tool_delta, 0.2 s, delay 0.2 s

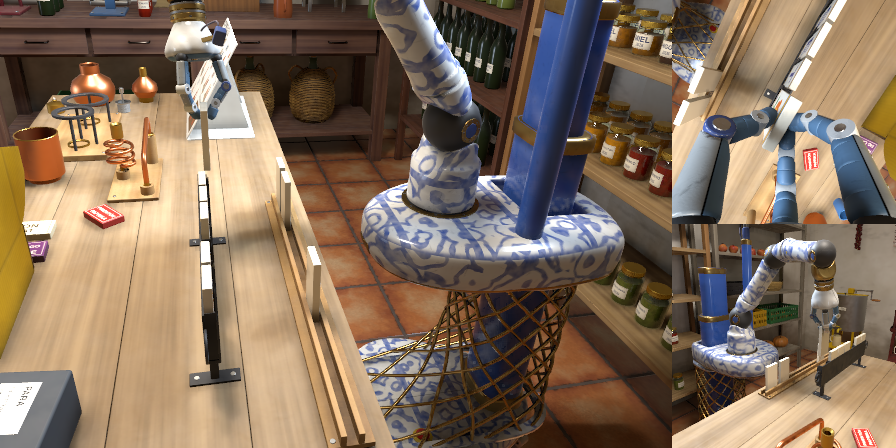R -222 312 948, 13 95 -29, -97 6 -24, 7, tips 0 -16 146, 7 7 143, -6 7 143. Base. Camera 577, 2 48 88, 100 -5 0

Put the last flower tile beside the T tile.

R491507529500500500493t500515492i491490493m510491492 B500500500
